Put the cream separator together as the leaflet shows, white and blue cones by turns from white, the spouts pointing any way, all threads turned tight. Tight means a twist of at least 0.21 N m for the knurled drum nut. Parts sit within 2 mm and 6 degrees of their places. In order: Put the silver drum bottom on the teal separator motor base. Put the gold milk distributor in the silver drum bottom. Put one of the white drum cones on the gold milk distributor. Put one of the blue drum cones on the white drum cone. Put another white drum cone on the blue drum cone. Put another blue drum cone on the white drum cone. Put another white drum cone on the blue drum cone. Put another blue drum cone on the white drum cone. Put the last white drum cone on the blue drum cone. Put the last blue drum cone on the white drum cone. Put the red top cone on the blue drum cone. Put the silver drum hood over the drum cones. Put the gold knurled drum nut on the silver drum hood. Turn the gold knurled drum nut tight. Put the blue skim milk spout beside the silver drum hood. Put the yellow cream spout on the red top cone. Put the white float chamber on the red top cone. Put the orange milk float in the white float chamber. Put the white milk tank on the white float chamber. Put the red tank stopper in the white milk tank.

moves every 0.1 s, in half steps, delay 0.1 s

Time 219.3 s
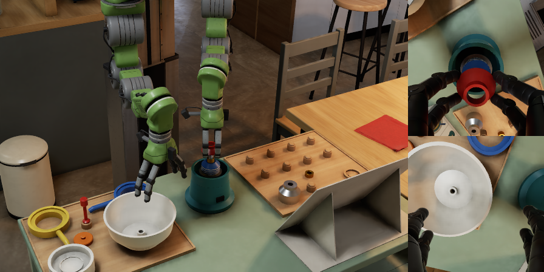C531 R478732574500600500564500576126t518426647i518574647m482574647r482426647e454696643 L512729616500600500498500600044t519530646i518470647m482472646r482530646e514695688

hold
L501504501
L501512501
L501524501e503512500
L500534503e502514504
L500538506e500516506
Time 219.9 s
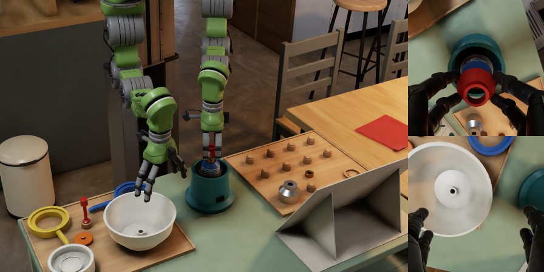C531 R477732574500600500565500576126t518426647i518574647m482574647r482426647e454696643 L512733615500600500498500600044t519530646i518470647m482472646r482530646e514697689

L499536504e500516506
L500528503e500510503
L500520503
L500508503
hold
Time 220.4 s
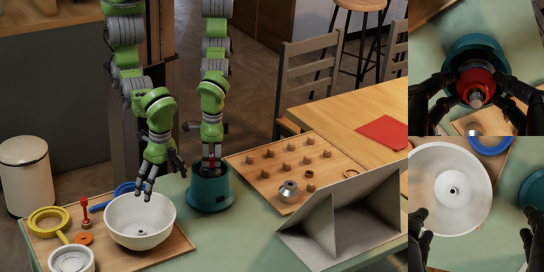C531 R477732574500600500565500576126t518426647i518574647m482574647r482426647e454696643 L512741616500600500498500600044t519530646i518470647m482472646r482530646e514700690

hold
L500500503500498500500t500496499i501506498m501504499r501495499
Lt500499500i500502500m500501500r500498500
L500498503500500500500t500501500i500499500m500499500r500501500
Lt500501500i500499500m500499500r500501500
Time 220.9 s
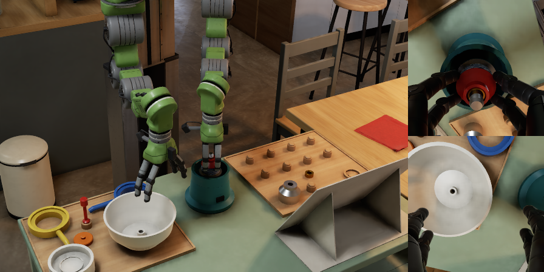C531 R477732574500600500565500576126t518426647i518574647m482574647r482426647e454696643 L512742616500600500497500600046t519531646i518469647m482471646r482530647e514700690

Lt500502500i500498500m500499500r500502500
Lt500503500i500498500m500498500r500502500
Lt500506500i500495500m500494500r500506500
L500496503t500510500i500489500m500488500r500511500
L502476504t500514500i500485500m500484500r500515500
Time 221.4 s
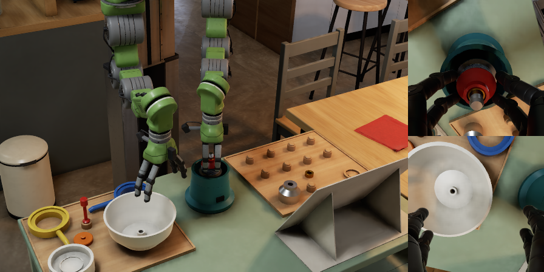C531 R477732574500600500565500576126t518426647i518574647m482574647r482426647e454696643 L512741616500600500497500600056t519536646i518465647m482466646r482535647e514700690

L503456503t500516500i500483500m500482500r500517500
L509454502
L520468502
L545490504
L571508505
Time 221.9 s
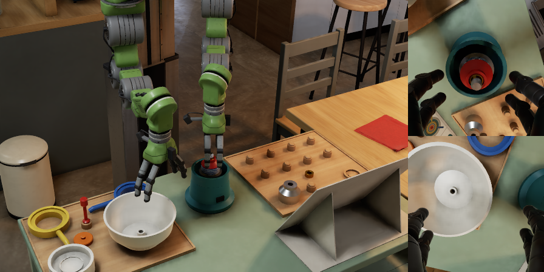C531 R477732574500600500565500576126t518426647i518574647m482574647r482426647e454696643 L515733615500600500497500600091t519554647i518447647m482447646r482554647e516695689

L589522506
L602530504
L606532505
L606532505
L606532505
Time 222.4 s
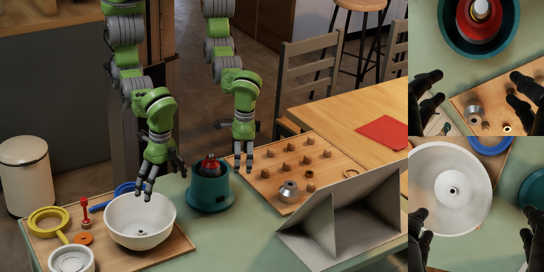C531 R478732574500600500564500576126t518426647i518574647m482574647r482426647e454696643 L542740616499600500497500600092t519554647i518446647m482446646r482554647e528698689

L606532505
L606532505
L602530504
L581530504
L555530505
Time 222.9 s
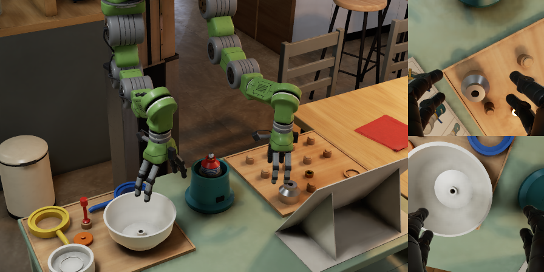C531 R478732574500600500565500576126t518426647i518574647m482574647r482426647e454696643 L570749616499600501497499600092t519554647i518446647m482446646r482554647e541699686

L531534504
L514536502
L506524503
hold
hold
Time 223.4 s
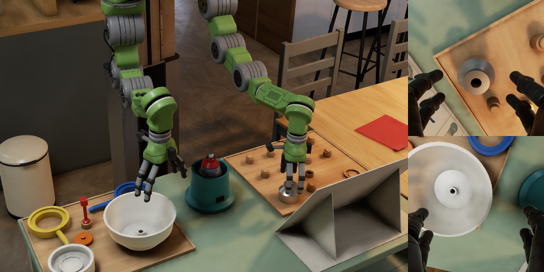C531 R477732574500600500565500576126t518426647i518574647m482574647r482426647e454696643 L576757616500600500497500600092t519554647i518446647m482446646r482554647e543701686

hold
L497524503t499495500i500503500m500504500r500497500
L497548503t499490500i500508500m500509500r500492500
L499550504t500488500i500512500m500513500r500488500
L500536503i500512500m500513500r500488500
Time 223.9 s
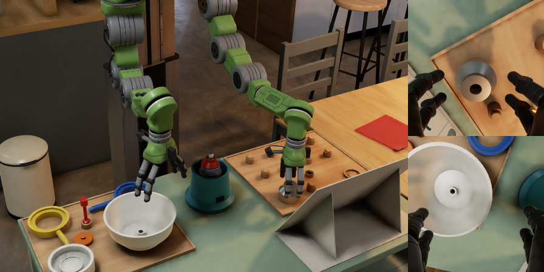C531 R477732574500600500565500576126t518426647i518574647m482574647r482426647e454696643 L576764617500600500497500600080t518547647i518451647m482452646r482549647e543704687

L500520503t500495500i500512500m500512500r500488500
Lt500497500i500505500m500505500r500495500
Lt500497500i500505500m500505500r500495500
Lt500496500i500504500m500499500r500499500
Lt500495500m500499500
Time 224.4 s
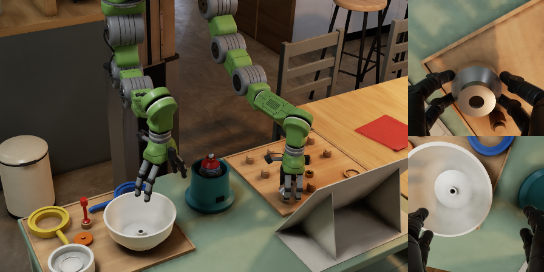C531 R477732574500600500565500576126t518426647i518574647m482574647r482426647e454696643 L576768617500600500497500600058t519538647i518464647m482462646r482538647e543705687

Lt500499500i500501500m500501500
Lt500494499i500511498m500511499r500489498
Lt500487498i500520496m500520497r500480496
L499494504t500483496i500526493m500525494r500474494
L497476503
L493458502
L479448502r500476494
